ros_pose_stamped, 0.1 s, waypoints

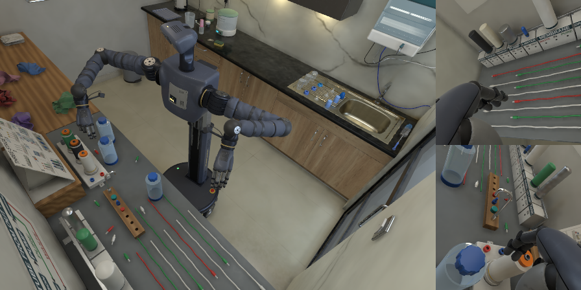R 470 -304 1084, 0 0 -100, 58 81 0, 64, tips 15 7 125, 24 86 126, 7 86 126, -10 40 66, -22 39 59. L 359 429 1211, 0 0 -100, -94 -34 0, 96, tips 15 12 123, 21 -106 124, 4 -106 125, -13 -107 122, -28 -104 102. Base. Camera 915 702 2079, -60 -31 -74, -56 82 11
right_pose: {position: {x: 0.4698, y: -0.3040, z: 1.0838}, orientation: {x: 0.306, y: 0.952, z: -0.001, w: 0.002}}
right_gripper: {position: 0.0645}
right_thumb: {thumb_x: 0.0152, thumb_y: 0.0068, thumb_z: 0.1247}
right_index: {index_x: 0.0237, index_y: 0.0864, index_z: 0.1256}
right_middle: {middle_x: 0.0067, middle_y: 0.0860, middle_z: 0.1257}
right_ring: {ring_x: -0.0100, ring_y: 0.0403, ring_z: 0.0662}
right_little: {little_x: -0.0216, little_y: 0.0393, little_z: 0.0594}
left_pose: {position: {x: 0.3591, y: 0.4290, z: 1.2106}, orientation: {x: 0.819, y: -0.574, z: 0.001, w: 0.001}}
left_gripper: {position: 0.0960}
left_thumb: {thumb_x: 0.0151, thumb_y: 0.0120, thumb_z: 0.1231}
left_index: {index_x: 0.0211, index_y: -0.1057, index_z: 0.1242}
left_middle: {middle_x: 0.0040, middle_y: -0.1062, middle_z: 0.1253}
left_ring: {ring_x: -0.0125, ring_y: -0.1069, ring_z: 0.1216}
left_little: {little_x: -0.0281, little_y: -0.1044, little_z: 0.1022}
base: {forward: 0.0000, left: 0.0000, turn_left: 0.000}

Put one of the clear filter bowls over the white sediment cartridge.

right_pose: {position: {x: 0.4655, y: -0.2955, z: 1.0840}, orientation: {x: 0.264, y: 0.964, z: 0.002, w: -0.001}}
right_gripper: {position: 0.0651}
right_thumb: {thumb_x: 0.0153, thumb_y: 0.0069, thumb_z: 0.1247}
right_index: {index_x: 0.0237, index_y: 0.0866, index_z: 0.1256}
right_middle: {middle_x: 0.0067, middle_y: 0.0859, middle_z: 0.1257}
right_ring: {ring_x: -0.0100, ring_y: 0.0402, ring_z: 0.0654}
right_little: {little_x: -0.0212, little_y: 0.0387, little_z: 0.0586}
left_pose: {position: {x: 0.3601, y: 0.4292, z: 1.2111}, orientation: {x: 0.818, y: -0.576, z: 0.000, w: 0.001}}
base: {forward: 0.0000, left: 0.0000, turn_left: -0.001}
